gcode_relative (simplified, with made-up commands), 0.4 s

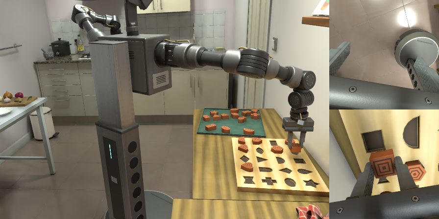R 220 -775 864, 0 0 -100, -55 84 0, 35. L 371 517 1097, 0 0 -100, 0 -100 0, 110. Base. Camera -938 -1059 1433, 71 62 -34, 65 -76 -5

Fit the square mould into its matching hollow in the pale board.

T1 G91 G1 X-13.0 Y-22.8 Z-11.9 A0.3 B0.1 C-2.4 S25.1
